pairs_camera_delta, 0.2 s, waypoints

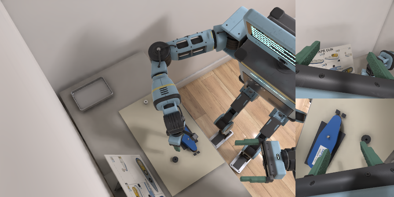R 148 197 1414, 21 51 84, -29 85 -44, 70. L 298 196 979, -100 3 8, 2 -83 55, 110. Base. Camera 1444, -2 -46 -89

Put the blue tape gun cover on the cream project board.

R: position x=+9 y=-26 z=+15 rotation rx=-1.9 ry=+13.2 rz=+14.6 | L: position x=+0 y=+0 z=+0 | base forward=+0 left=+0 turn_left=+0.0
